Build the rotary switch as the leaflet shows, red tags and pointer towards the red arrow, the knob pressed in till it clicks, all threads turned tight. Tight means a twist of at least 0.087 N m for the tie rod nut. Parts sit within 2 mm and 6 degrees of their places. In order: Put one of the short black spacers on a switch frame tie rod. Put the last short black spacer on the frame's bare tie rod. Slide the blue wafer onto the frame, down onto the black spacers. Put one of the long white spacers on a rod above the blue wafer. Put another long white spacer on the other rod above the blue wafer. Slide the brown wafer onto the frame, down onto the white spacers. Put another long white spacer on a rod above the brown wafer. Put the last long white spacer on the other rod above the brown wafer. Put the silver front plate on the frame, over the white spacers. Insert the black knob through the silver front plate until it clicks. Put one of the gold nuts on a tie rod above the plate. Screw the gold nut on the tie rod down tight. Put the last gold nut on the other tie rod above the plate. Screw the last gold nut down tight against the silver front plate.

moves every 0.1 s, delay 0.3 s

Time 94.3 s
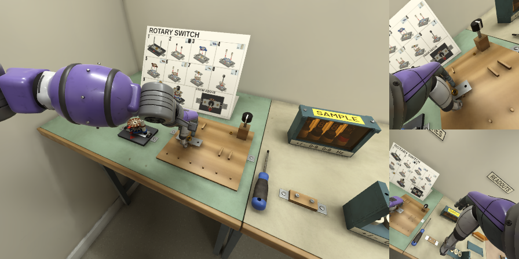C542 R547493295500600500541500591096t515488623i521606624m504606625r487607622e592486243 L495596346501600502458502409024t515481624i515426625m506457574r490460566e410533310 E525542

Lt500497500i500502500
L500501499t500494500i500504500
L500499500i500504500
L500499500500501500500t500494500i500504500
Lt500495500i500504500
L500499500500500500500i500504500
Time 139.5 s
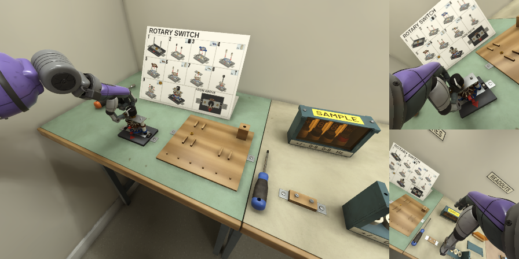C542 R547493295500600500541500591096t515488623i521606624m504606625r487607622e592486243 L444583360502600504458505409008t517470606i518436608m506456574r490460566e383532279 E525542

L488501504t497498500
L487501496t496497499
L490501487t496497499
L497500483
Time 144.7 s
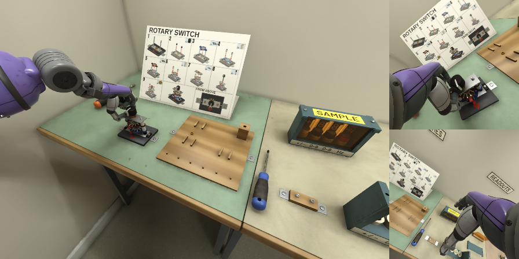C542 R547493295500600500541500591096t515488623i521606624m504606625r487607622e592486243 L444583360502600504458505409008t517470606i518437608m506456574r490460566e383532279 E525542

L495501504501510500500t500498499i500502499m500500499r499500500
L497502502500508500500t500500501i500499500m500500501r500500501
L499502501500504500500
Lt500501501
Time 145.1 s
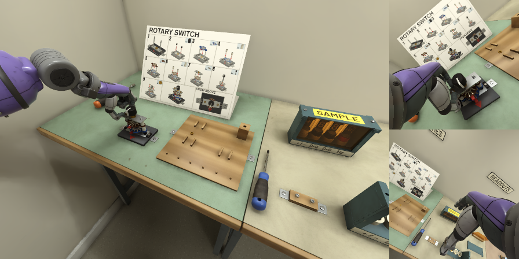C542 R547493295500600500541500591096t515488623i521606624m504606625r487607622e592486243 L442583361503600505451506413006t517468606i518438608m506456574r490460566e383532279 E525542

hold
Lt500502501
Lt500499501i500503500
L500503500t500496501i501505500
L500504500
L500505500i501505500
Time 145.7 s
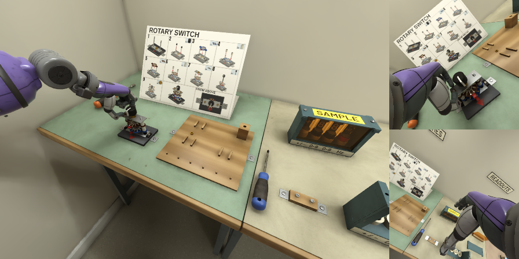C542 R547493295500600500541500591096t515488623i521606624m504606625r487607622e592486243 L442583361503600505446506416006t518468606i518437608m506456574r490460566e383532279 E525542

Lt500503501i500505501
hold
Lt500499499i500503498m500500499
Lt500497499m500500498r500500498
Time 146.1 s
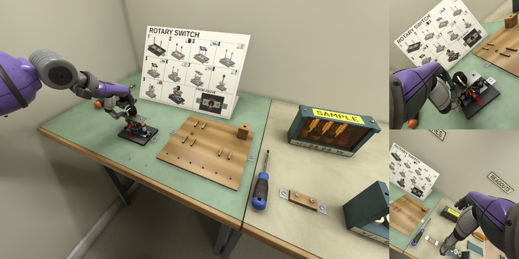C542 R547493295500600500541500591096t515488623i521606624m504606625r487607622e592486243 L442583362503600505446506416001t518465606i519442607m506456574r490460566e383532279 E525542

Lt500495499i500502499
Lm500500498r500500498
Lt501496499i501505498m500500498r500500498
hold
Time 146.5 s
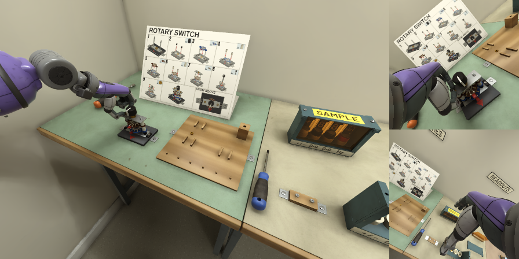C542 R547493295500600500541500591096t515488623i521606624m504606625r487607622e592486243 L442583362503600505446506416000t517465605i519444607m506456573r490459565e383532279 E525542

Lt501495498i501506497
hold
Lt501493498i501507497m500500499r500500499
hold
Lt501492497i502508496m500500499
hold
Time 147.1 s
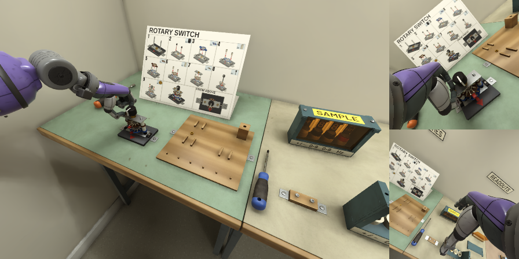C542 R547493295500600500541500591096t515488623i521606624m504606625r487607622e592486243 L442583362503600505446506416000t518465605i519444607m506456571r490459563e383532279 E525542

Lt501491496i502509495m500500499
hold
Lt501490495i501510494r500499499
hold
Lt501489495i500511494m500500499
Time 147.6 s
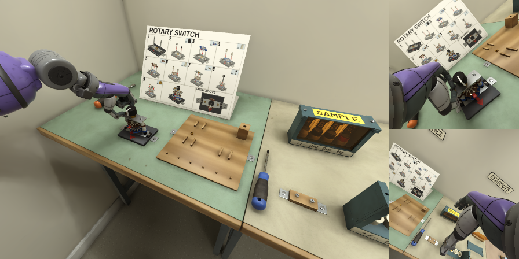C542 R547493295500600500541500591096t515488623i521606624m504606625r487607622e592486243 L442583362503600505446506416000t518465605i520444607m506456570r490459562e383532279 E525542

hold
Lt501487494i498511493
hold
L499504501499501501500t503486493i501513492r500500499
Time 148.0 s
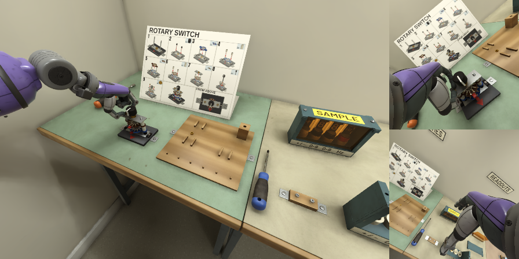C542 R547493295500600500541500591096t515488623i521606624m504606625r487607622e592486243 L442583361503600505446506416000t517465605i522445607m506456569r490458561e383532279 E525542

L500504500499505501500
L500504500500509500500t503485492i500514491m500500499
L499504501500511500500
L499505501499512500500t503483491i503515490
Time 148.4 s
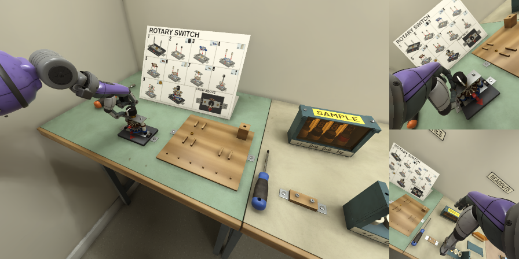C542 R547493295500600500541500591096t515488623i521606624m504606625r487607622e592486243 L442583361503600505446506416000t517464605i522445607m506456568r490458561e383532279 E525542

L500505501499512501500
L500504501500512501500t502482490i503516489m500500499r500500499
L500504501500512500500
L500505501500513500500t503481489i503517488
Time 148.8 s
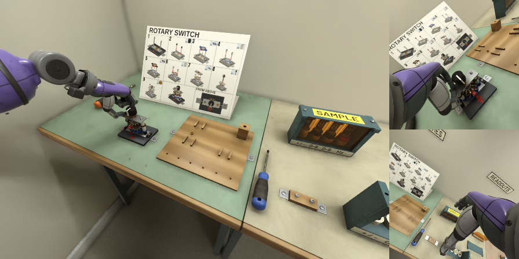C542 R547493295500600500541500591096t515488623i521606624m504606625r487607622e592486243 L442583361504600504432506427000t518465606i519444608m506456568r490459560e384532280 E525542

L500505501499513500500
L500504501499511500500t503480488i504518487
L500504501499507500500
hold
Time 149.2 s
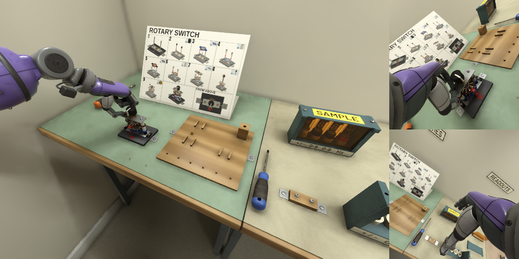C542 R547493295500600500541500591096t515488623i521606624m504606625r487607622e592486243 L442583362504600504420506440000t518465606i519444608m506456567r490459559e385532282 E525542

Lt503479487i505519486m500499499r499499499
L500504501500500501500
Lt503478486i505520485
hold
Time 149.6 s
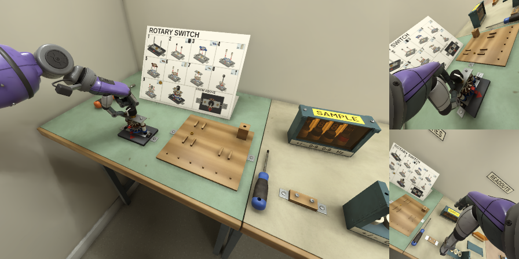C542 R547493295500600500541500591096t515488623i521606624m504606625r487607622e592486243 L442583361505600503416506447000t518465606i519444608m506456567r490458559e386532284 E525542

L500501501t503477485i505521484m500500499
hold
L500501501t503476483i505522482r500500499
hold
L500500500t503475482
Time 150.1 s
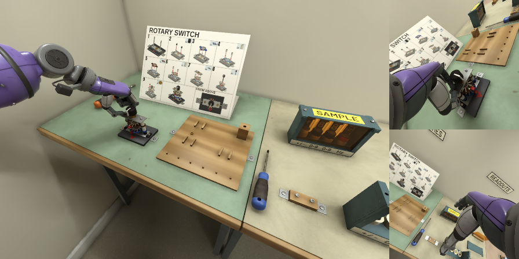C542 R547493295500600500541500591096t515488623i521606624m504606625r487607622e592486243 L442583361504600503415505447000t518465606i519444608m507455565r489458558e386532284 E525542

Lt503474482i505523481
hold
Lt504474480i506524479m500500499
Lt504474482i506524480r500500499
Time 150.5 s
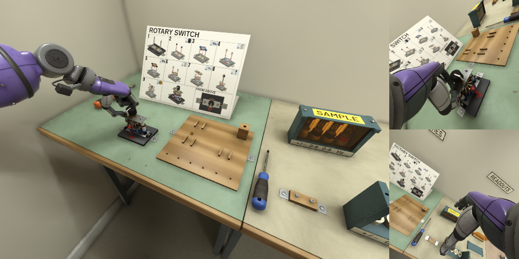C542 R547493295500600500541500591096t515488623i521606624m504606625r487607622e592486243 L442583361504600503415505447000t518465606i519444608m507455565r489458558e386532284 E525542

Lt501486492i502513492
Lt500501500i501500500m500500501r500500501
Li500499500m500500501r500500501
Lt500502500i499498500
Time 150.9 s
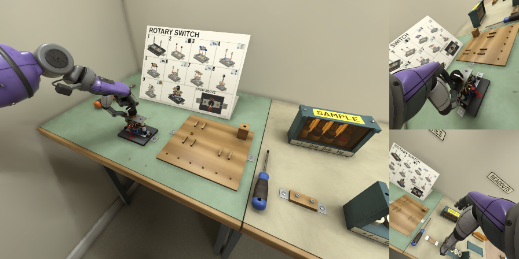C542 R547493295500600500541500591096t515488623i521606624m504606625r487607622e592486243 L442583361504600503416505447000t518464606i519444608m507455564r489458557e386532284 E525542

Lt500503500i499497500
Lt500504500i499496500
Lt500504500i499494500m500501504r500501503
Lm500500506r500501505
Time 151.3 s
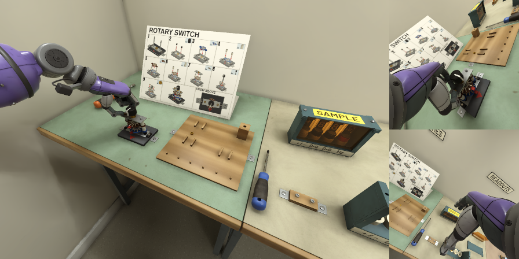C542 R547493295500600500541500591096t515488623i521606624m504606625r487607622e592486243 L442583361504600503416505447001t518466606i519443608m507455565r489458558e386532284 E525542

Lt499502500m500501507r500501505
Lm500500505r501501505
L499499500i500500499m500500503
L498497499m500500502
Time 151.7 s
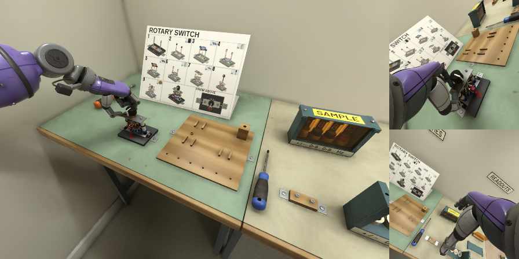C542 R547493295500600500541500591096t515488623i521606624m504606625r487607622e592486243 L442583361504600503416505447008t518470606i518438608m507456568r489458560e386532284 E525542

L498496499t500499500i500502499r500500501
Lt501495498i501505498m500500499r500500499
Lt500498500i500500501m500500501r500500501
Lt500496499i500503499m500500499r499500500
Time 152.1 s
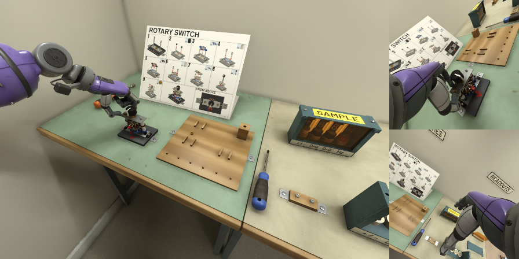C542 R547493295500600500541500591096t515488623i521606624m504606625r487607622e592486243 L442583361504600503416505447009t517471606i518437608m507456573r490459565e385532283 E525542

Lt500501501i499497501m500500501r500500501
L500500500500497500500
L500500500500491500500
L499501500500482500500
L499501500500472500500
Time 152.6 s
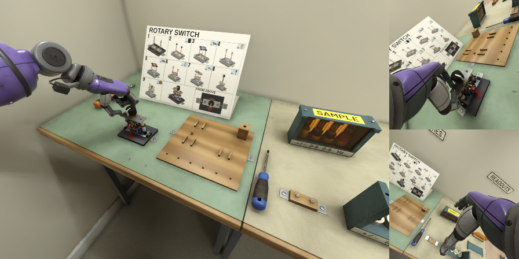C542 R547493295500600500541500591096t515488623i521606624m504606625r487607622e592486243 L442582361504600503416505447004t518467605i518440607m507456573r490460566e385532283 E525542

L500501500500465500500
L501500500500462499500
L501501500500461499500
L500501500500460500500
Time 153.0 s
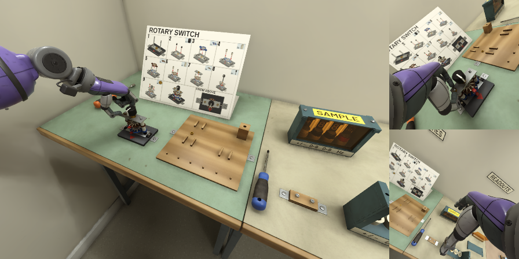C542 R547493295500600500541500591096t515488623i521606624m504606625r487607622e592486243 L441582361503600503426505432006t518468606i518437608m507456574r490459566e384532280 E525542

L500500501500463500500
L500500501501467500500
L500501501501475500500
L500503500500486500500
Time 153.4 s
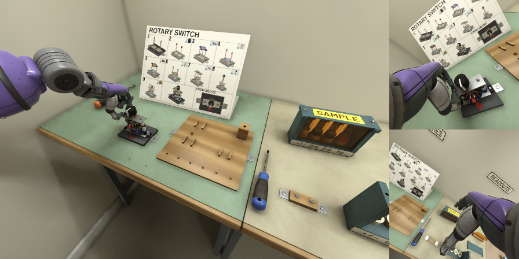C542 R547493295500600500541500591096t515488623i521606624m504606625r487607622e592486243 L441583361501600504478504402007t518469606i518437608m507456574r490459566e384531280 E525542

L500503500500494500500
hold
L500502500500499500500
hold
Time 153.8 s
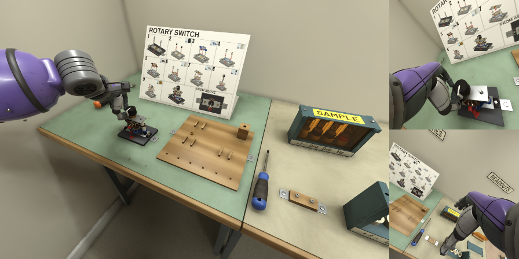C542 R547493295500600500541500591096t515488623i521606624m504606625r487607622e592486243 L441583361500600505514505401007t518469606i518437608m507456574r490459566e386533285 E525542

Lt500501501
hold
Lt500496501i501505500
L500504500
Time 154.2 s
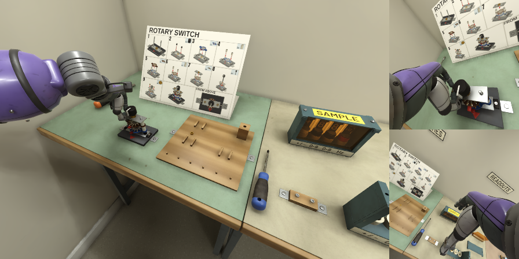C542 R547493295500600500541500591096t515488623i521606624m504606625r487607622e592486243 L441583361500600506517506402006t518468605i518437608m507456574r490459566e387533286 E525542

hold
L500504500t500501501i500505500
Lt500504501
Li500504501
Lt501498499i501502499
Li500501499m500500499r500500499
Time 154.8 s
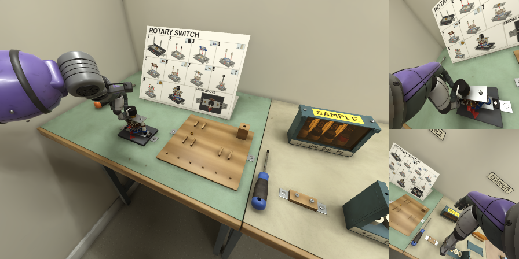C542 R547493295500600500541500591096t515488623i521606624m504606625r487607622e592486243 L441583361500600506516506402001t517465605i519442607m507456574r490459566e387533286 E525542

Lt500495499i500501499m500500498r500500498
L500504500i500503499
hold
Lt501496499i501505498m500500498r500500499
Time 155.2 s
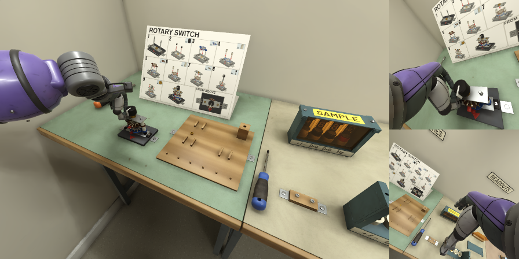C542 R547493295500600500541500591096t515488623i521606624m504606625r487607622e592486243 L441583361500600506517506402000t518466605i519444607m507456574r490459566e387533286 E525542

hold
Lt501494498i501506497r500500499
hold
Lt501493497i501507496m500500499r500500499
hold
Lt501492497i502508496r500500499
hold
Lt501491496i502510495
L500504501499504500500
L501504501499508500500t501489495i501510494m500500499r500499499
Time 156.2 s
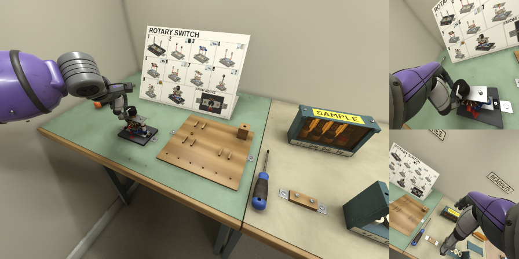C542 R547493295500600500541500591096t515488623i521606624m504606625r487607622e592486243 L441583361500600506516506402000t517465605i519444607m507456570r490459562e387533286 E525542

L500504501499511500500
L500504501500513500500t501488494i501512493
L500504501500514501500
L501504501500513501500
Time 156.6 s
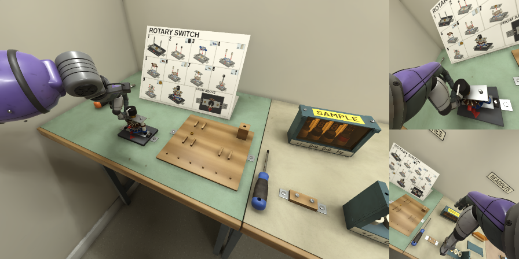C542 R547493295500600500541500591096t515488623i521606624m504606625r487607622e592486243 L441583361500600506512506401000t518465605i519444607m507456570r490459562e386533285 E525542

L501504501499513500500t502486493i498512492m500500499r500500499
L500504501499513500500
L500504501500513500500t503485493i498513492
L498504501500513500500
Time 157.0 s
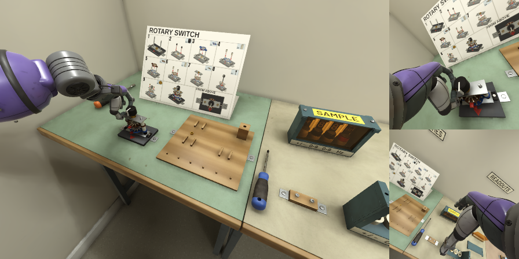C542 R547493295500600500541500591096t515488623i521606624m504606625r487607622e592486243 L441584361500600506494506400000t517465605i524445607m507456569r490458561e385532282 E525542

L498504501500513500500t505484491i503515490m500500499
L498504501499512500500
L498504502499512500500t504482490i503516489r500500499
L499505501500513500500
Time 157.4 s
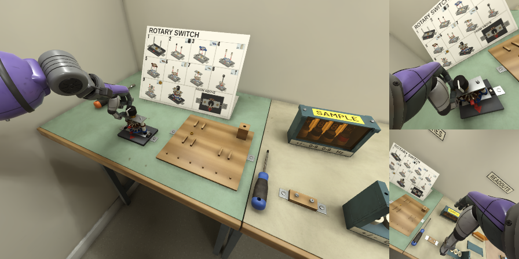C542 R547493295500600500541500591096t515488623i521606624m504606625r487607622e592486243 L442583361502600506475506403000t516465606i519444608m507456568r490458560e384531280 E525542

L499505501500513500500t503481489i504517489
L499504501500513500500i503517488m500500499
L499504501500513500500t504480488i504518487
L499504501500513500500
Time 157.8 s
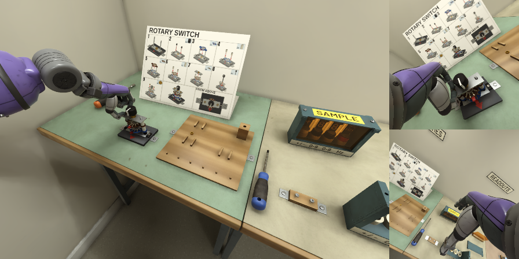C542 R547493295500600500541500591096t515488623i521606624m504606625r487607622e592486243 L442583361503600505461505408000t517465606i519444608m507456567r490458560e383531279 E525542

L499504501500513501500
L499504501500513501500t504479487i505519486r499499499
L499504501500513500500
L499504501500513500500t504478485i505520485m500499499
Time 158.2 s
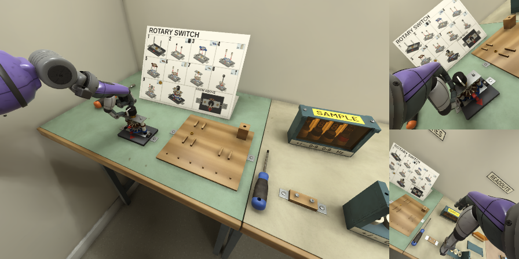C542 R547493295500600500541500591096t515488623i521606624m504606625r487607622e592486243 L442583361504600504443506418000t517465606i519444608m507456566r490459559e383531280 E525542

L499504501500513500500
L499504501500513500500t504477485i505521484
L499504501500513500500
L500505501500513500500t504476484i505522483r500500499
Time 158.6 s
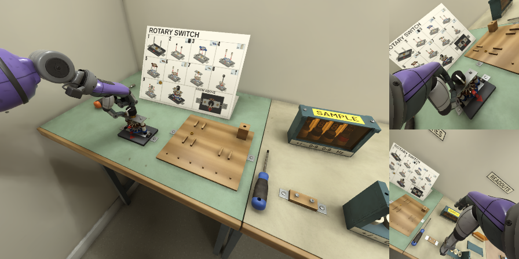C542 R547493295500600500541500591096t515488623i521606624m504606625r487607622e592486243 L442583361504600504429505429000t518465606i519444608m507456566r489458558e384531281 E525542

L500505501500510500500
Lt504475483i505523482m500500499
hold
Lt504474482i505523481
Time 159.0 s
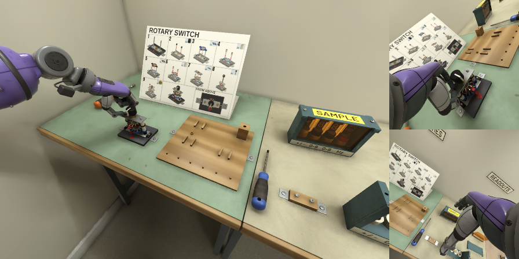C542 R547493295500600500541500591096t515488623i521606624m504606625r487607622e592486243 L442583361505600503418506443000t518465606i519444608m507455565r489458558e385532283 E525542

L500501501500500500500
Lt505473481i506524480r500500499
L500501501
Lt505473479i506525479m500500499
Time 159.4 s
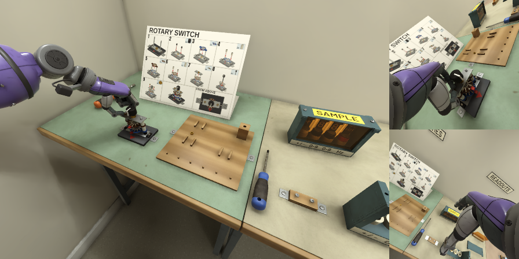C542 R547493295500600500541500591096t515488623i521606624m504606625r487607622e592486243 L442583361505600503416506447000t517465606i519444608m507455565r489458557e385532284 E525542

hold
L500500500t505472478i506526477
hold
Lt505471477i507527476
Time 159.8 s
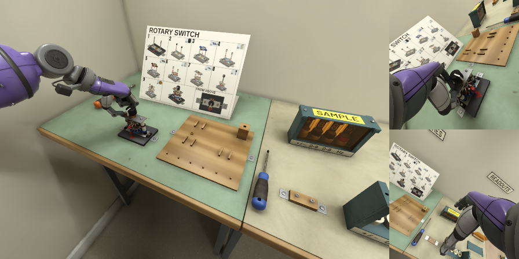C542 R547493295500600500541500591096t515488623i521606624m504606625r487607622e592486243 L442583361505600503416505446000t517464606i519444608m507455564r489458557e385532284 E525542

hold
Lt503479486i504520485
Lt501495497i501506497
Lt500501500i500499500
Lt500502500i500498500
Lt500502500i500497500
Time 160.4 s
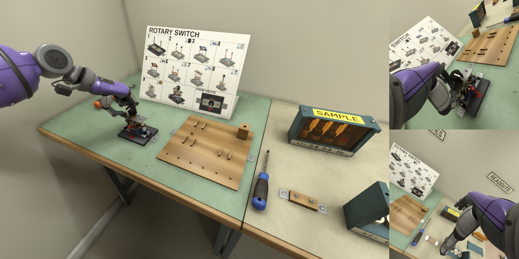C542 R547493295500600500541500591096t515488623i521606624m504606625r487607622e592486243 L442583361505600503416506446000t517464606i519444608m507455564r489458557e385532283 E525542

Lt500503500i500497500
Lt500505500i499495500m500501503r500501502
Lm500501506r500501505
Lm500501507r501502506
Lt501502501m499500506r500501506
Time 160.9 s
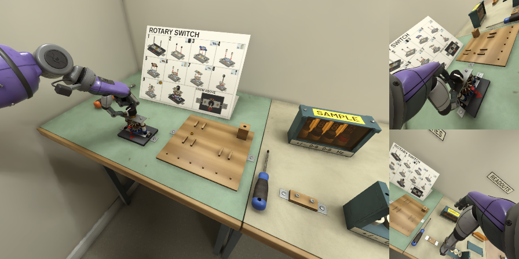C542 R547493295500600500541500591096t515488623i521606624m504606625r487607622e592486243 L442583361505600503416506447002t517466606i519442608m507455564r489458557e385532283 E525542

Lt501501501m499500505r500501505
L498498500r500500503
L497496500t501500501m500500502
Lt500499500
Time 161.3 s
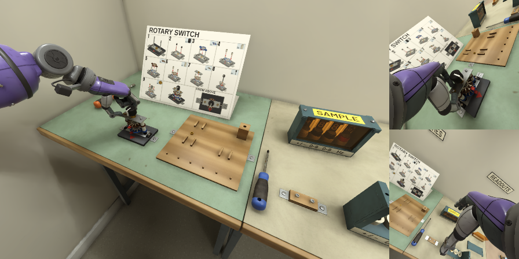C542 R547493295500600500541500591096t515488623i521606624m504606625r487607622e592486243 L442583361505600503416506447008t517470606i518437608m507457570r490459562e385532283 E525542

Lt500498500
hold
Lr500500501
L500500500500499500500
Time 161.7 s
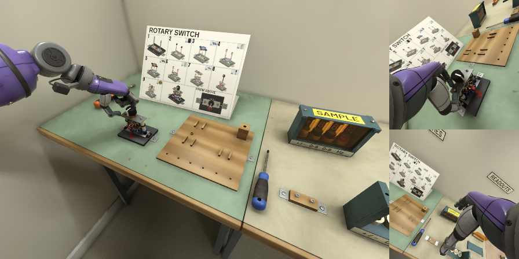C542 R547493295500600500541500591096t515488623i521606624m504606625r487607622e592486243 L442582361505600503416506447008t518471607i518437608m506457574r490460565e385532283 E525542

L500500500500493500500
L500500500499485500500
L500501499499474501500
L500501499500466501500
L501500500501461500500
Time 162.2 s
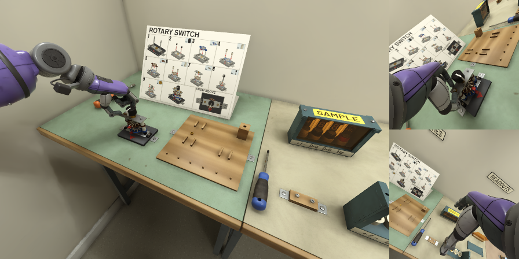C542 R547493295500600500541500591096t515488623i521606624m504606625r487607622e592486243 L442582361505600503419506441007t518469607i518437608m506457574r490460566e385532282 E525542

L501500500500460500500
L501501500500459500500
L500501501501461500500
L500500501501464500500
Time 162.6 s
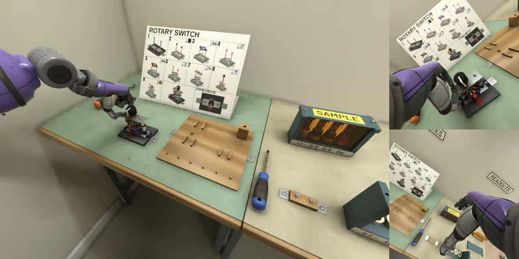C542 R547493295500600500541500591096t515488623i521606624m504606625r487607622e592486243 L441582361502600504456505410007t518469607i518437608m506457574r490460566e383530279 E525542

L500500501500471500500
L500502501500481500500
L500504500500490500500
L500503499500495500500
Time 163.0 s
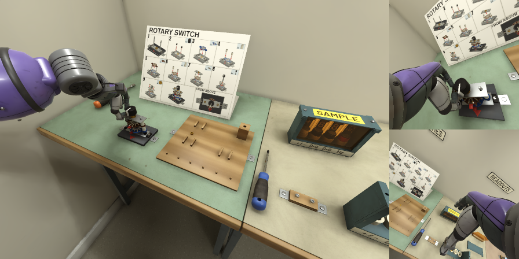C542 R547493295500600500541500591096t515488623i521606624m504606625r487607622e592486243 L441583361500600505503505400007t518469607i518437608m506457574r490460566e385532283 E525542

hold
hold
L500503500i500502499
L500505500t500497500i501506499
